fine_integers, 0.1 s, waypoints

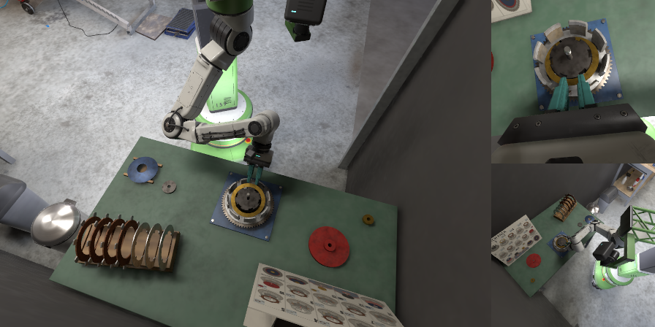R 707 -13 93, 48 -31 -82, -53 -85 0, 20. Base. Camera 1136 -158 970, -49 13 -86, 24 97 1
70709,-1299,9305,27328,-7867,8592,1985,0,0,0

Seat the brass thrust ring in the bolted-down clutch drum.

70805,-1736,8305,28257,-7311,7552,1485,11,15,4
